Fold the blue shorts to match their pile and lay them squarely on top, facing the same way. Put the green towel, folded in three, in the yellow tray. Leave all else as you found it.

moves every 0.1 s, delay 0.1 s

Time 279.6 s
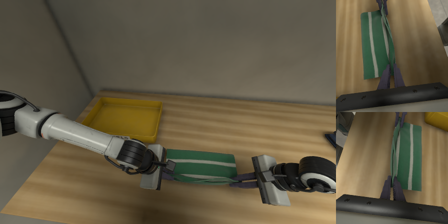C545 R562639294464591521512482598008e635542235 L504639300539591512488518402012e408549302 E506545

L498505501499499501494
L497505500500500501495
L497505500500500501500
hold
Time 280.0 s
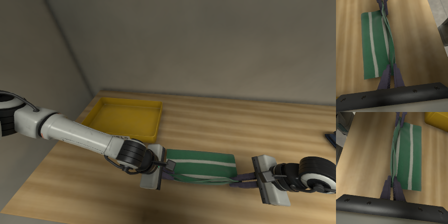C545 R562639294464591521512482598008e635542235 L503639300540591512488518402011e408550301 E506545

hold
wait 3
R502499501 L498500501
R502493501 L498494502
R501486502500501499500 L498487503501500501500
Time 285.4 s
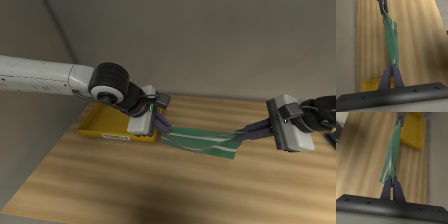C545 R558592317467587536511465593008e634532239 L499592324540587527489534407009e398523296 E506545

R475484518504500500500 L475483518504500500500
R476485519504500500500 L475485519503499499500
R475487519504500500500 L475487519504499499500e481499483
R475489519504500500500e485489526 L475490519504500500500e483499484
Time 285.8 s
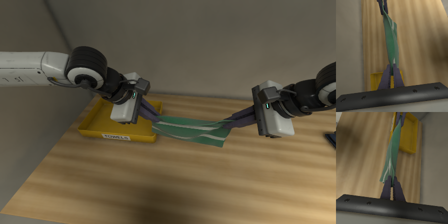C545 R548585325468586540511461591008e630528252 L489585332541585532489539409009e389522289 E506545

R475493519504500500500 L475493519504500500500e484503485
R475496520504500500500 L474496520504500499500e485506485
R475499520505500499500 L474498520504500499500e486506485
R474499520505500499500 L474500520504500500500
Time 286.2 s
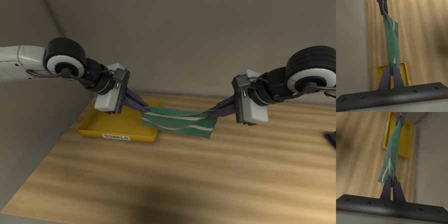C545 R537582333468583545511456589008e622525263 L478582340542583537490545411009e382524282 E506545

R474499520504500500500 L474499520504500500500
R474499520504500500500 L473499521504499500500
R474500520505500500500 L473500521504499499500
R474499521505500500500 L473500521504500499500
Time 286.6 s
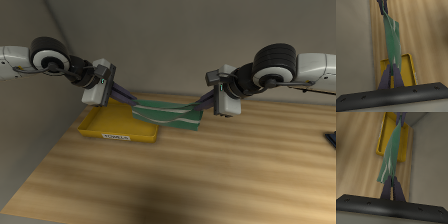C545 R525582342469581549510451587008e613524274 L466582349543581541490550414009e377526277 E506545

R473499521505500500500 L473499521505500500500
R473499521505500499500 L473499521505500500500
R474499521504500499500e474498517 L473500521504500500500
R474499521504500500500e473499516 L473500521504499500500
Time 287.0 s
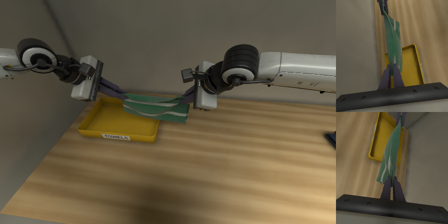C545 R513582351469578555510445583008e602524283 L454581358543577546490555417009e373529272 E506545

R474499522505500500500e474500514 L473499521504499499500
R474500521505500500500 L474499521504500499500
R474500521505500500500 L474500521504500500500
R474500521504500500500 L473500522504499500500
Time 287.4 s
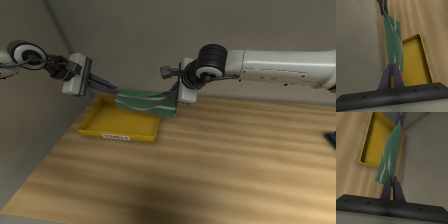C545 R501581361470575559509441580008e590524290 L442581368544574550491559420009e372531270 E506545

R472500522503500500500 L471501522504499500500
R470501523503500499500 L469502522503500500500e502499503
R468503523503500499500 L468504523502500500500e504502508
R468505523503500500500 L468504524503499500500e505505510
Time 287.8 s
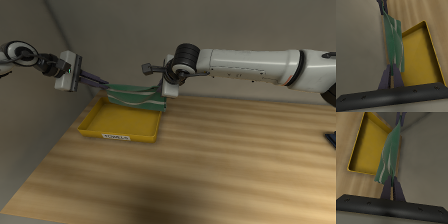C545 R490582370470573562509438578008e575526295 L431582376544572554491563423009e372532271 E506545

R471507523503500500500 L470507523503499500500e506504511
R474508522503500500500 L473507522503500500500
R481509520503500500500 L479509520503500500500
R487510518503500500500 L486511518
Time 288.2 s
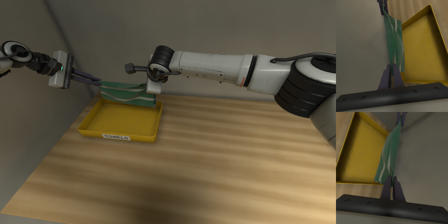C545 R477584380470571564508435576007e558531297 L418584387545570556491565425009e375534276 E506545

R494514516503500500500 L494514515502499500500
R500518514503500500500 L499518513503499500500
R502526512503500500500 L501525512
R502531511503500500500 L501531510502500500500
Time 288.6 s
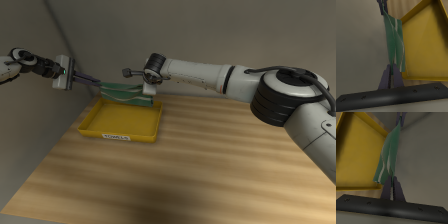C545 R472591388471569566508433573007e550536297 L413591395545568558492568427009e379538281 E506545

R501529508 L501529508502500500500
R501521505 L500521505502499500500
R501511502501501500500 L500511502
hold
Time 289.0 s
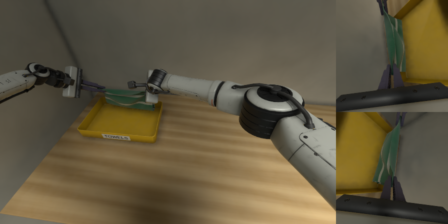C545 R472603391470567568508431572007e547544296 L413603398545567560492569429009e382544284 E506545

R501500500501500500500
hold
hold
hold
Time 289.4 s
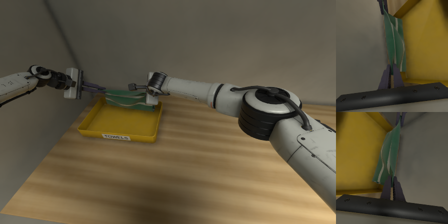C545 R473604391471567569509430571007e547544296 L413604398544566560492570429009e383545284 E506545

hold
hold
R499504500 L500504500500501500500
R499508500499500500500 L500508499499501500500
R499512498498500500500 L500512499498501500500
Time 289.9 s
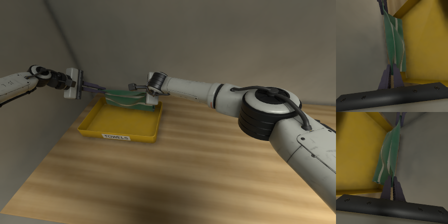C545 R472605392471567569509430571007e547545296 L413605398545567560492570429009e383545284 E506545

R498513496498500500500 L499513497498500500500
R498512491497500500500 L499512491497500501500
R498510486496500501500 L498510486495500501500
R498509484495500501500 L498509484495500500500
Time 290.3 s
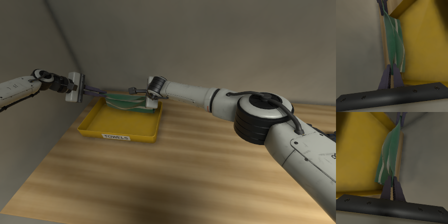C545 R472610389471569566509433574007e546547295 L413610396545569557491567426009e384547285 E506545

R499510484494500500500 L498510484495500500500
R498510484495500500500 L498510484494501501500
R498510484495500501500 L498509484494501501500
R498510484494500501500 L499510485495500501500
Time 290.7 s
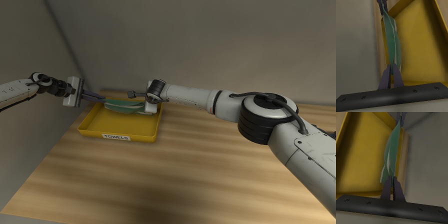C545 R471614382470574560509439579007e548548295 L412614389544574551490561421009e381546282 E506545

R499510485494500501500 L498511485495500501500
R498511486494500500500 L497511485494500500500
R498512486494500500500 L498511486494500500500
R498512486494500501500 L499512486494500501500
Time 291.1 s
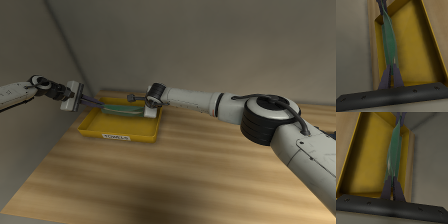C545 R470619376469578554510446584007e550549296 L411619383544578545490554416009e379546280 E506545

R499513486494500501500 L499513486493500501500
R499513487493500501500 L498513487493500501500
R499514488493500501500 L498514488493500501500
R498514488493500501500 L499514489493500501500
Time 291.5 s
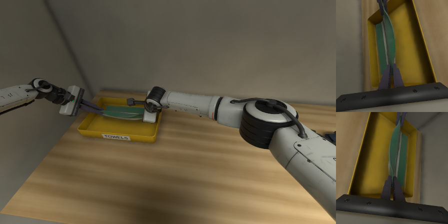C545 R469625370468583547511454588007e550551295 L410625377543582537489546412009e379546280 E506545

R498514488493500501500 L499514489493500501500e505500507
R499515489492500500500 L498515490493500501500
R499515490492500500500 L499514490493500501500
R499512493494500501500 L499513492493500501500
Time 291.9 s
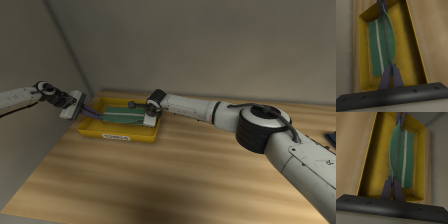C545 R469630365467586539511463592007e548555294 L410630372542586530489537408009e381547282 E506545

R500509494495500501500 L499509495495500501500
R500505497
L500501499
hold
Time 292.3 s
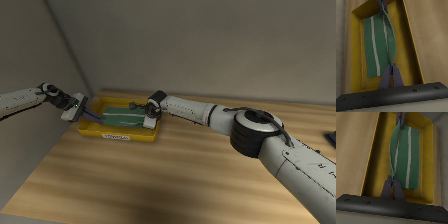C545 R468635362466589531511471595007e546557293 L410635370541589522488529405009e384548284 E506545

hold
R501501498497500500515 L499502497497500500514
R501502495494500501535 L499503494494500500534
R499502490492500501500 L499502490491500501500
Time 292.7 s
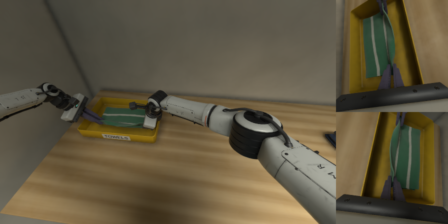C545 R469635362466589529511474596007e546557293 L409635369541589520488527404009e384548285 E506545

R498499487491500501532 L499499487490500502537
R498494488493500501500 L498495488493500501500
R500492491496500500500 L499492491496500500500
R500490494498500500500 L500490494
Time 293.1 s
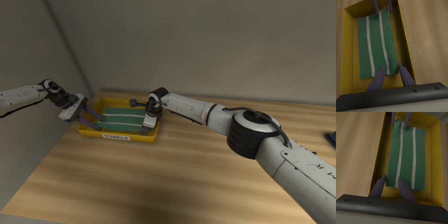C545 R468635357465591519512484598046e544557293 L409635364539591510488516402046e386547287 E506545

R499489497 L500489498499500500500
R500488499 L499488499
R500487500 L500487499
R500487500 L500487500
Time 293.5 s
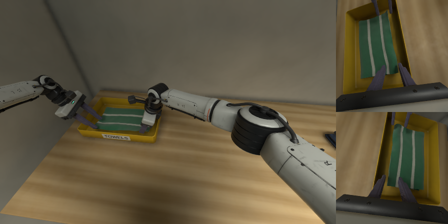C545 R468629356465592518512485598046e547554294 L409629362539592508488514402046e384545286 E506545

R500487499 L500488500501500500500
R500488500501500500500 L500487499502500500500
R500488499502500500500 L500487499502500500500
R501488499502500500500 L499488500502500500500
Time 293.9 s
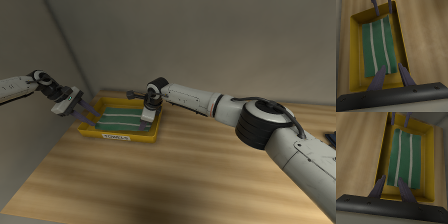C545 R468624355464592518512485598046e549551295 L409624362539592510488515402046e382542283 E506545

R501488500502500500500 L499488500502500499500
R501488499502500499500 L499488500502500499500
R502488499503500499500 L499488500502500500500
R501487499 L499487500502500500500
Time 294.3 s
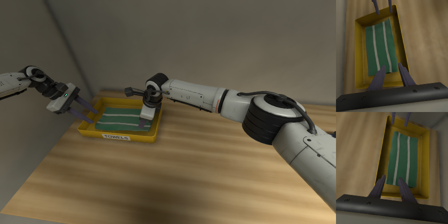C545 R468618355465591522512481597046e552548296 L408618362540591513488519403046e379540281 E506545

R501488499502500500500 L498487499502500499500
R501488499502500500500 L498488499502500499500
R502488499502500500500 L499488499502500500500
R501490500502500500500 L499490500502500500500
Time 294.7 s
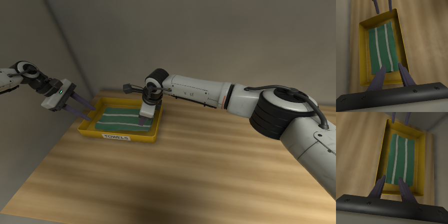C545 R469613355465590525512477597046e555545296 L408613362540590516488522403046e377538278 E506545

R501493500 L499494500
L499497500
R500499500
hold
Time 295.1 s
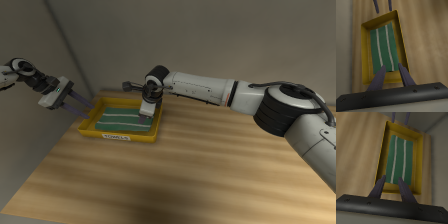C545 R469610355466590527512476596046e556543297 L407610362540590517488524404046e376537276 E506545

hold
R505495494500500500506 L501495495501500500506e495494495
R511488487500500499517 L504488488501500500517
R518481480 L507481481500500501500
R522478475500500499528 L508478477500500501528
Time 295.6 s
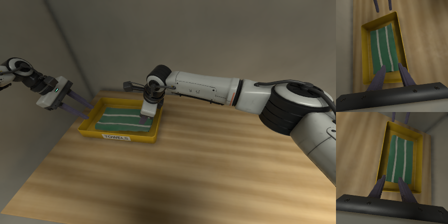C545 R472608352466590527512476596046e560542297 L408608359540590518488525404046e374536273 E506545

R525477474 L508477476500500501500
R526477474499500499516 L509477475500500501511
R527479474499500498500 L510479476500500501500
R528482474499500498508 L510482476500500501508
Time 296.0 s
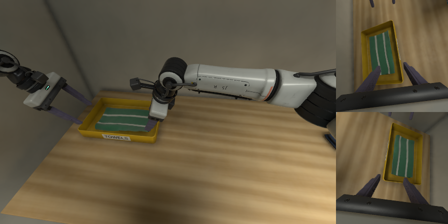C545 R482598341467590528512475596085e575535296 L412598349538591519488525404085e368533263 E506545

R529484475499500498500 L511484477
R530486475499500498504 L512486478499500501505
R531488475498500499500 L512488478
R531488476498500499505e529490485 L512488478499500501504
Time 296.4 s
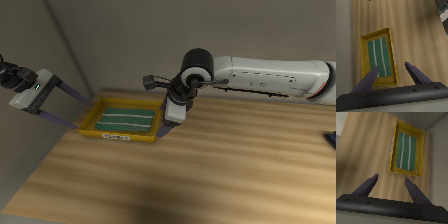C545 R493591331469591528512475596097e588530291 L416592340537591519488525404098e365533256 E506545

R532488477e528489483 L512488479499500501500
R532488476498500498505 L513488479499500501505
R533489476 L513488479
R534489477499500498505 L514490479499500501505
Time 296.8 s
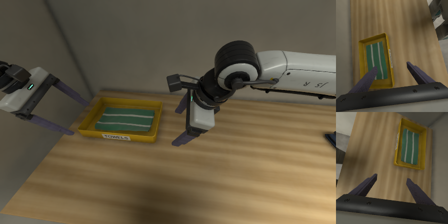C545 R509585319470592526511476596107e602526284 L422585329534592519488524404107e364533251 E506545

R535490477 L514491479
R536491477498501499504 L514491480499500501505
R536492478498501499500 L515491480499500501500
R537492478498500498505 L515492480499500501504
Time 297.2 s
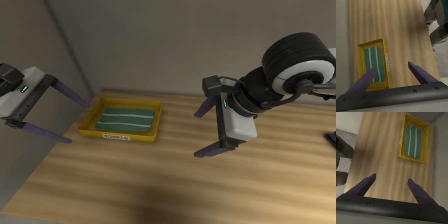C545 R522581310472592526511476596116e615525272 L427581321533593519488524403117e363534248 E506545

R538493478 L516494481499500501500
R539494478499500499505 L516495481499500501505
R540496479499500498500e523502455 L517495481
R539497480 L517497482499500501500
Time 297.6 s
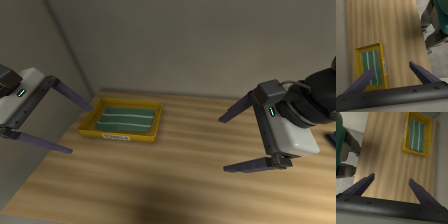C545 R541577299473593525512478597126e628527255 L435578311531593518488522403126e363533247 E506545

R531498484 L513499486
R523500489498500499500 L510499490
R512501494 L505500495
hold
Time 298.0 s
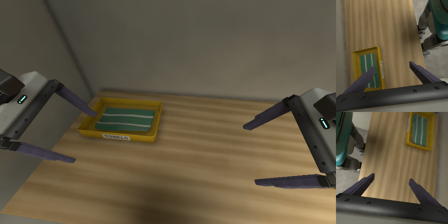C545 R555576292475594524511479597126e634529238 L441577305530594517488522403126e363533248 E506545

R500500500
hold
E498499
E483496
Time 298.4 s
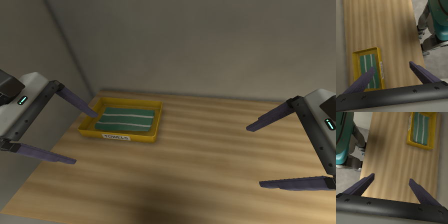C545 R555576291475594523511479597126e635529237 L441577305530594517488522403126e363533248 E506545

E454490
E421483
E392477
E376474
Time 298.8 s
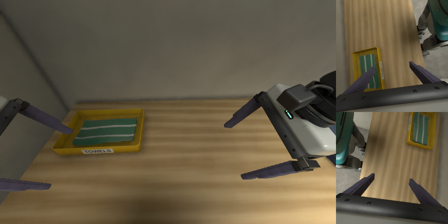C542 R541577301471594517490479597126e630530266 L426578289526594523510521403126e363534218 E493542

E375474
E390477
E420483
hold
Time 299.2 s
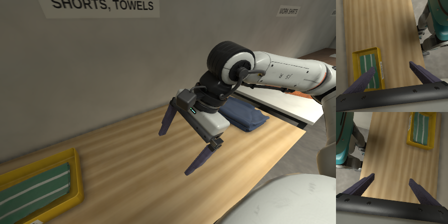C536 R500580311466594500442479579126e595532325 L406580244511594533557521421126e387536150 E463536

hold
hold
hold
hold
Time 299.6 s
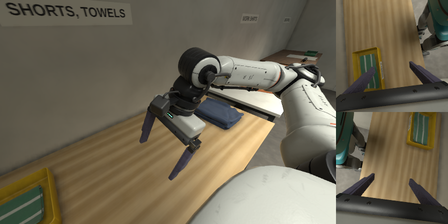C534 R491580311466594496434479573126e584533334 L405580234507594534565521427126e396536138 E457534

hold
hold
hold
hold
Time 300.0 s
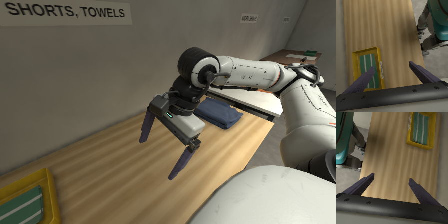C534 R491580311466594496434479573126e584533334 L405580234507594534565521427126e396536138 E457534

hold
hold
hold
hold
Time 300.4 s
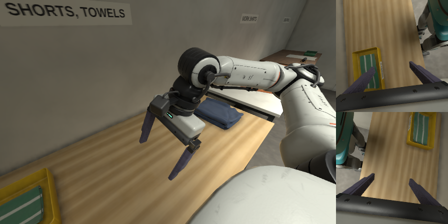C534 R491580311466594496434479573126e584533334 L405580234507594534565521427126e396536138 E457534

done
